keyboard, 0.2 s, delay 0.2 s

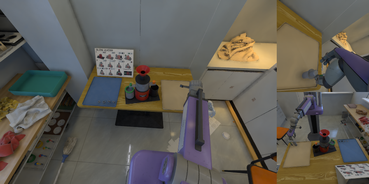R 438 752 566, 13 99 -9, 50 1 87, 42, tips 15 19 122, 24 76 123, 6 76 123, -8 31 78, -18 33 70. Base. Head 5 52. Camera 1667, 0 79 61, 100 0 0

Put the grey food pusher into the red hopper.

> d3 f10 s1 e1
